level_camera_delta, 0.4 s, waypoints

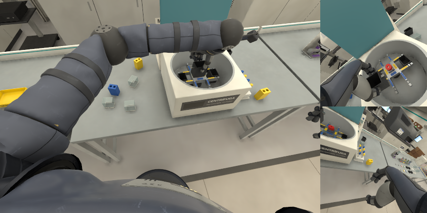R 478 388 168, 0 100 -1, 36 1 93, 43, tips 15 18 125, 24 76 125, 7 76 125, -10 40 66, -21 39 60. L 172 402 455, -1 100 -1, 19 0 -98, 34, tips 15 -21 124, 23 -70 125, 6 -70 125, -10 -43 56, -22 -42 50. Base. Camera 664, 0 85 53, 100 0 0

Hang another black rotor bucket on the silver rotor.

R500500500500500500500t500500500i500501500l500500500 L550552491501502499486t503472491i498515496m500514495r500501500l500500500 B500500500
